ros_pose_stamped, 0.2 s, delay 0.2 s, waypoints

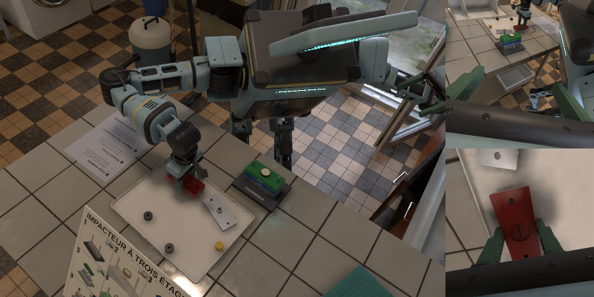R 354 -399 34, 0 0 -100, 69 -73 0, 50. L 316 283 286, 5 -89 -45, -100 -4 -3, 110. Base. Camera 949 -439 950, -60 15 -78, 16 98 6
right_pose: {position: {x: 0.3544, y: -0.3987, z: 0.0343}, orientation: {x: -0.929, y: -0.370, z: -0.002, w: 0.002}}
right_gripper: {position: 0.0499}
left_pose: {position: {x: 0.3164, y: 0.2826, z: 0.2864}, orientation: {x: 0.606, y: -0.597, z: 0.388, w: 0.355}}
left_gripper: {position: 0.1100}
base: {forward: 0.0000, left: 0.0000, turn_left: 0.000}

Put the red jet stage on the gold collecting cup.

right_pose: {position: {x: 0.3841, y: -0.3504, z: 0.0945}, orientation: {x: -0.929, y: -0.371, z: -0.003, w: -0.003}}
right_gripper: {position: 0.0377}
left_pose: {position: {x: 0.3162, y: 0.2831, z: 0.2864}, orientation: {x: 0.606, y: -0.597, z: 0.388, w: 0.355}}
base: {forward: 0.0001, left: 0.0001, turn_left: 0.001}
